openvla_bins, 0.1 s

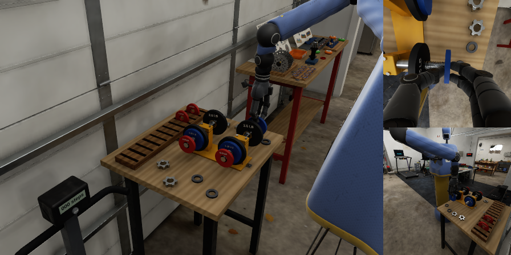R 286 -43 1432, 0 86 51, 56 -42 71, 7, tips 0 -15 176, 15 14 178, -15 14 178. Base. Camera 831, 1 -86 -50

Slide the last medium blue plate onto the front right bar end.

127 129 127 128 128 128 0 128 123 131 128 131 129 128 131 129 128 128 128
